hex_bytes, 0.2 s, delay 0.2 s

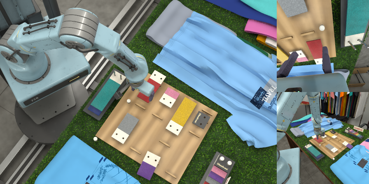R 19 1335 581, 0 100 0, -84 0 54, 72. Base. Camera 2179, 2 92 39, 100 -2 0

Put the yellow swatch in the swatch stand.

82655C85E800800800000800800800
